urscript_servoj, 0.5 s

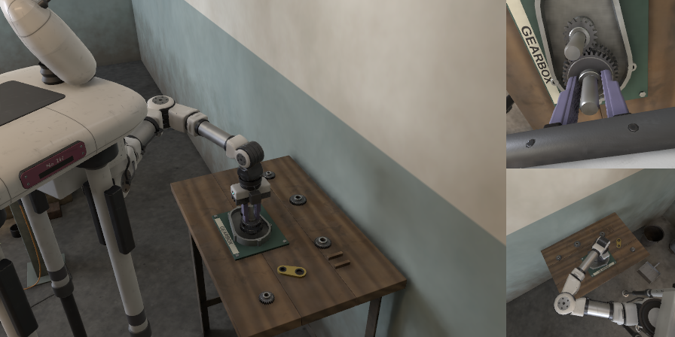R joints -23 95 94 125 88 84 24, 545 -251 78, 0 1 -100, 81 -58 -1, 27. Torso joints 671. Base. Camera -413 -872 976, 71 45 -53, 52 -85 -3
servoj([-0.3945, 1.6539, 1.6420, 2.1788, 1.5406, 1.4718, 0.4156])
rq_move(192)
set_torso([0.671])
set_base([0.000, 0.000, 0.0000])

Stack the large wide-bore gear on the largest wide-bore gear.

servoj([-0.3934, 1.6506, 1.6493, 2.1786, 1.5481, 1.4678, 0.4145])
rq_move(167)
set_base([0.000, 0.000, 0.0001])
